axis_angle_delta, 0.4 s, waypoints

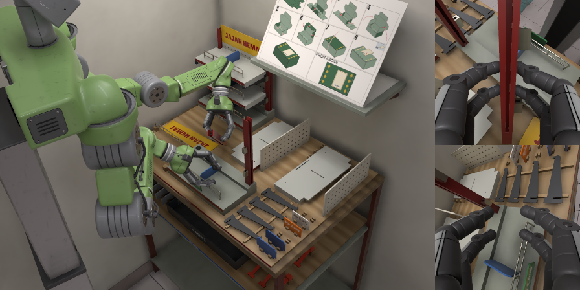R 411 -2 996, 69 -44 -58, -73 -44 -53, 34, tips 18 -25 147, 18 25 147, -18 25 147, -18 -25 147. L 522 147 994, -43 -56 -71, -78 63 -2, 14, tips 19 15 145, 18 -15 145, -18 -14 145, -18 15 145. Base. Camera -83 -1019 2062, 35 68 -64, 86 -50 -6

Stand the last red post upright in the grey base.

right position: 0.4 8.5 5.9; rotation: -0.52 -0.85 0.01 25.1; gripper: 3.4; thumb: 0.0 0.0 0.0; index: 0.0 0.0 0.0; middle: 0.0 -0.1 0.0; ring: 0.0 0.1 0.0
left position: -0.7 -2.1 0.6; rotation: -0.43 0.60 0.67 6.6; gripper: 0.0; thumb: 0.0 -2.3 -1.2; index: 0.0 3.3 -1.8; middle: 0.0 3.3 -1.8; ring: 0.0 -3.2 -1.8
base: 0.0 0.0 0.0
